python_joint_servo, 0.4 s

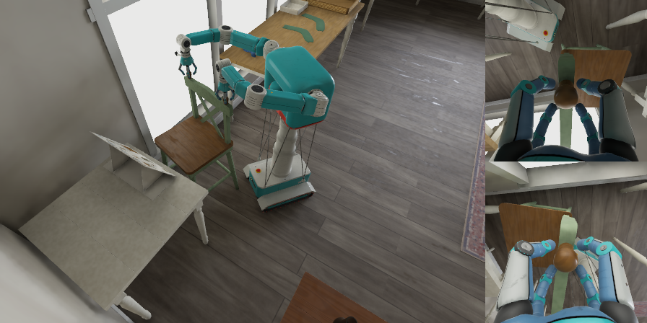R joints 81 66 -64 69 93 -98 -147, 552 -425 279, 0 0 -100, -97 23 0, 47, tips 0 -30 123, 30 0 123, 0 30 123, -31 0 123. L joints 106 10 -74 71 -78 90 152, 408 -99 281, -1 -1 -100, 35 94 -1, 47, tips 0 30 123, 30 0 123, 0 -30 123, -30 0 123. Torso joints 407. Base. Camera 764 1134 1302, -22 -58 -78, -94 35 1
right.servo_j([1.411, 1.158, -1.121, 1.196, 1.623, -1.705, -2.563])
right.gripper.move(0.047)
right.move_thumb(0.000, -0.030, 0.123)
right.move_index(0.030, 0.000, 0.123)
right.move_middle(0.000, 0.030, 0.123)
right.move_ring(-0.031, 0.000, 0.123)
left.servo_j([1.854, 0.174, -1.291, 1.237, -1.366, 1.579, 2.652])
left.gripper.move(0.047)
left.move_thumb(0.000, 0.030, 0.123)
left.move_index(0.030, 0.000, 0.123)
left.move_middle(0.000, -0.030, 0.123)
left.move_ring(-0.030, 0.000, 0.123)
torso.move(0.407)
base.move(0.000, 0.000, 0.000)

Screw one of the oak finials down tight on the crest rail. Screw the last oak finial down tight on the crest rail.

right.servo_j([1.412, 1.151, -1.122, 1.185, 1.621, -1.705, -2.551])
right.gripper.move(0.024)
right.move_thumb(0.000, -0.018, 0.123)
right.move_index(0.018, 0.000, 0.123)
right.move_middle(0.000, 0.018, 0.123)
right.move_ring(-0.017, 0.000, 0.123)
left.servo_j([1.856, 0.166, -1.290, 1.224, -1.366, 1.580, 2.631])
left.gripper.move(0.017)
left.move_thumb(0.000, 0.017, 0.123)
left.move_index(0.018, 0.000, 0.123)
left.move_middle(0.000, -0.018, 0.123)
left.move_ring(-0.017, 0.000, 0.123)
